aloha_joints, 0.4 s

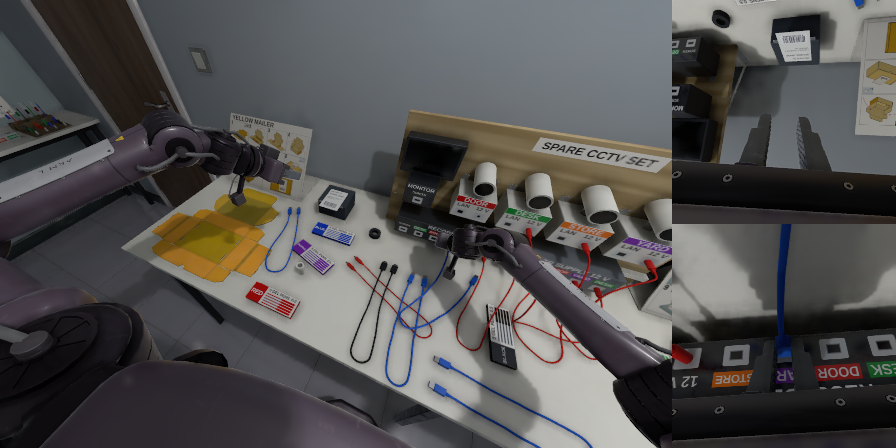R joints 60 26 -70 69 -40 -44 100, 704 -120 70, 64 -1 -77, 1 100 -1, 14. L joints 74 92 -65 118 -46 -6 100, 554 353 313, 76 -21 -62, 26 97 0, 25. Torso joints 746. Base. Head 24 46. Camera 126 34 659, 63 28 -72, 41 -91 0
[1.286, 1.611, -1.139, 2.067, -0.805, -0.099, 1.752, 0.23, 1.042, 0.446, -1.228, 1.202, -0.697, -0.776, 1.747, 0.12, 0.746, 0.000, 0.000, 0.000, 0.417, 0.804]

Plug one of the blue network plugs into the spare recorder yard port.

[1.288, 1.621, -1.139, 2.077, -0.803, -0.097, 1.756, 0.23, 1.036, 0.459, -1.234, 1.229, -0.676, -0.783, 1.747, 0.23, 0.746, 0.000, 0.000, 0.000, 0.417, 0.804]
